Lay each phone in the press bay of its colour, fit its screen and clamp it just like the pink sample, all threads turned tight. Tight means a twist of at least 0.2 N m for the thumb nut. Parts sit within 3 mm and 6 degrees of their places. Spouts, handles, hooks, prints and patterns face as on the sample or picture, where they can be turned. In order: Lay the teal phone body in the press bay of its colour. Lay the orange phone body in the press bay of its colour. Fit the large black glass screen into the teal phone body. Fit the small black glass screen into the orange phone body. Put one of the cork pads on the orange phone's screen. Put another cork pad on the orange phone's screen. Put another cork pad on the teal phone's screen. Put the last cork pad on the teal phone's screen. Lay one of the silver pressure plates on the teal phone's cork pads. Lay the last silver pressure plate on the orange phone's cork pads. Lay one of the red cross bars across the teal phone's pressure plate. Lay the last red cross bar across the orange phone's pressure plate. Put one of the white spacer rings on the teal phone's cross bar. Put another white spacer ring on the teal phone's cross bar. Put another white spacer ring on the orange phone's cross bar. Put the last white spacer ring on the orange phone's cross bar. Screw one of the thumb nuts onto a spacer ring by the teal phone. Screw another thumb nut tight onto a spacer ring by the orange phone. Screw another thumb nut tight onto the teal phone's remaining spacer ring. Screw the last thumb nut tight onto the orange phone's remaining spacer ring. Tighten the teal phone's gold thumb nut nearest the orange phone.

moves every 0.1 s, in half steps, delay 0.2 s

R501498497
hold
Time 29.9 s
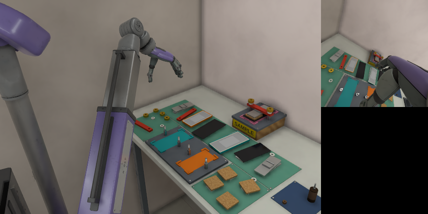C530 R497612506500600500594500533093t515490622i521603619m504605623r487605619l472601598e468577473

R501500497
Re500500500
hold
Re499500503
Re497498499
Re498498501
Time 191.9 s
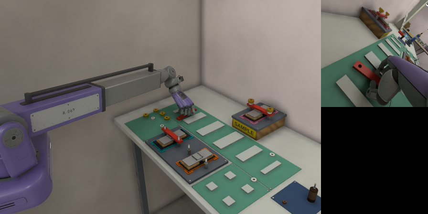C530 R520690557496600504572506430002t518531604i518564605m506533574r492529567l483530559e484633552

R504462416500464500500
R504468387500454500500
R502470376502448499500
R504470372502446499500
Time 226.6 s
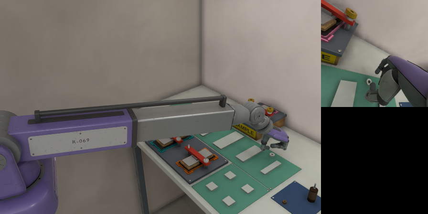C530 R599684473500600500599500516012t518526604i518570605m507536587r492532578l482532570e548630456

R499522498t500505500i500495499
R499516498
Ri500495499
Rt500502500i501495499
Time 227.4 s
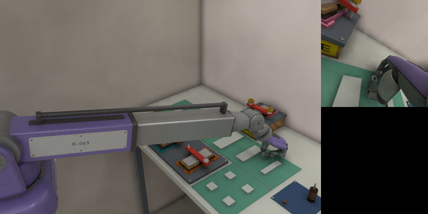C530 R599692472500600499599500515003t518531604i519562604m507536587r492532578l482532570e549636456

Rt500503498i500497498m500498496r500499496l501499496
hold
Rt501504499i501496499m500498496r500499496l501499496
Ri501496499m500498496r500499496l501500496
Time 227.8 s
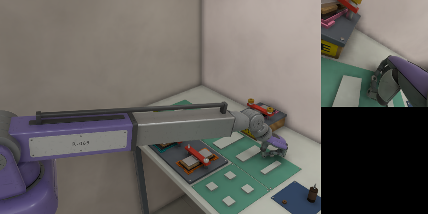C530 R599691472500600499599500515001t517532604i519561604m507535585r492531577l482532569e549636456

Rm500498496r500499496
R499498498t500503498m500499496r500499496l501500496
R496492498m500499496r500499496l501500496
R487478499m500500496r500499496
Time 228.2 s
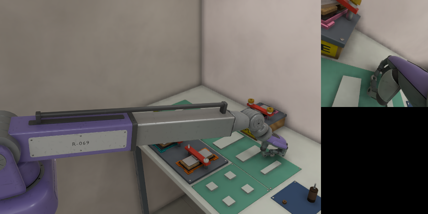C530 R599691472500600499599500515000t518534604i519560604m507533580r492530572l483531563e549636456

R474462500
R445456503t499501499m500500497r500500497
R410456505
R383460505
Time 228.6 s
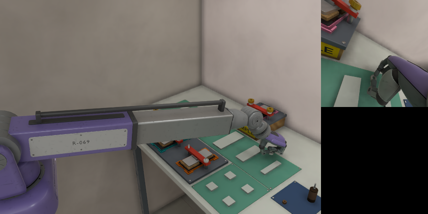C530 R595686473500600499599500515000t518535604i519560605m507532575r492529568l483531559e543631457

R373462507t500503498i501494497r500501498
R370466510
R370468507
R369472508501498502500
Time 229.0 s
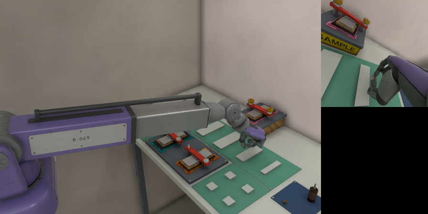C530 R572678474501600499599500515000t518534604i519560604m507532573r492529566l483531559e518624457

R369474508
R367478509
R367480509
R379486506
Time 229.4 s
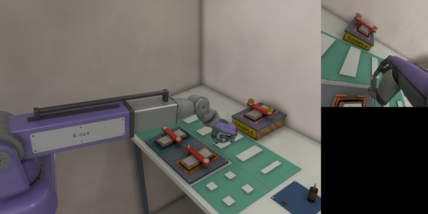C530 R548674476501600500599499516000t518534604i519560604m507532573r492529566l483531559e499620456

R398490505
R428498504
R456504503
R477508501
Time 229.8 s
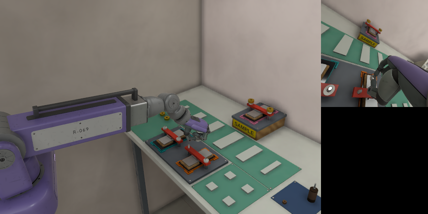C530 R523671477501600500599499516000t518534604i519560604m507532573r492529566l483531559e475617456

R488506501
hold
hold
hold
